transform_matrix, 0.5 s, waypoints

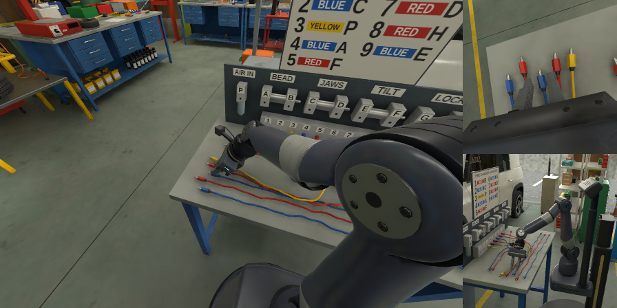R 372 344 48, 0 58 -82, 100 0 0, 27. Base. Camera 17 178 531, 66 20 -73, 29 -96 0
matrix: -0.002 1.000 0.004 0.372 0.816 -0.001 0.578 0.344 0.578 0.004 -0.816 0.048; gripper: 0.027
base: 0.000 0.000 0.000

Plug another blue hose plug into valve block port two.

matrix: 0.006 1.000 0.009 0.370 0.817 -0.009 0.577 0.344 0.577 0.004 -0.817 0.017; gripper: 0.026
